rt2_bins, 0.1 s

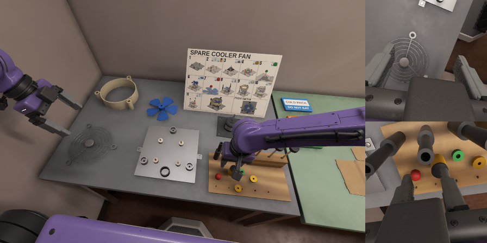R 378 -134 93, 2 1 -100, 0 -100 -1, 44. L 381 395 273, 6 -37 -93, -99 -17 1, 94. Base. Head 8 54. Camera 123 9 682, 58 8 -81, 13 -99 0

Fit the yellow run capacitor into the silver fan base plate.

0 128 125 125 128 128 128 136 128 128 128 128 128 128 0 128 128 128 128 128
